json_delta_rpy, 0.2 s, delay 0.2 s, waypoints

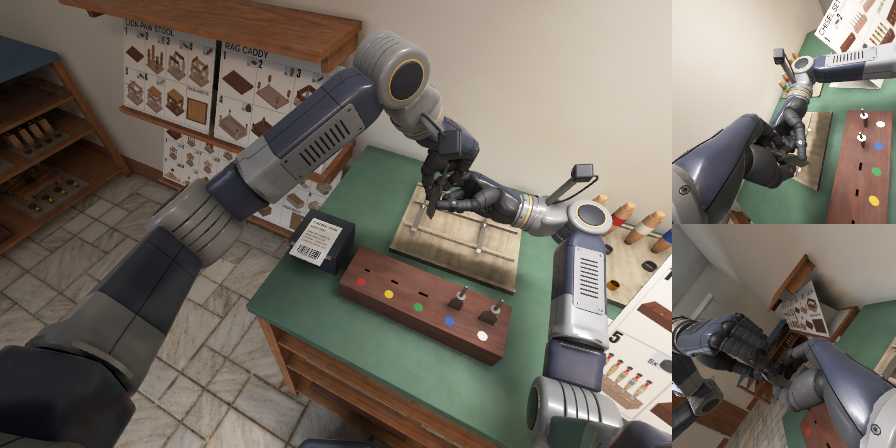R 517 -159 250, -33 94 0, 94 33 0, 13, tips 15 33 124, 24 61 125, 6 62 124, -10 43 56, -22 41 51. L 515 -154 280, 4 0 -100, -36 93 -1, 6, tips 15 -31 124, 16 -61 126, 7 -44 74, -10 -40 66, -22 -39 59. Base. Camera 112 2 649, 65 3 -76, 4 -100 0

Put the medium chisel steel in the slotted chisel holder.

{"right": {"position": {"x": -0.1, "y": -0.2, "z": -0.1}, "grip": 0.00, "thumb": {"thumb_x": 1.8, "thumb_y": 17.5, "thumb_z": -6.1}, "index": {"index_x": -1.6, "index_y": -9.7, "index_z": -3.2}, "middle": {"middle_x": -0.5, "middle_y": -7.3, "middle_z": -3.0}, "ring": {"ring_x": -0.2, "ring_y": -0.5, "ring_z": 0.6}, "little": {"little_x": 0.4, "little_y": 0.0, "little_z": 0.0}}, "left": {"position": {"x": 0.4, "y": -0.2, "z": -4.8}, "grip": 0.00, "thumb": {"thumb_x": -0.7, "thumb_y": -7.8, "thumb_z": -0.4}, "index": {"index_x": 0.9, "index_y": 9.6, "index_z": -0.4}, "middle": {"middle_x": 0.0, "middle_y": 0.0, "middle_z": 0.1}, "ring": {"ring_x": -0.1, "ring_y": 0.0, "ring_z": -0.1}, "little": {"little_x": 0.3, "little_y": 0.1, "little_z": 0.0}}, "base": {"forward": 0.7, "left": -0.4, "turn_left": 0.0}}
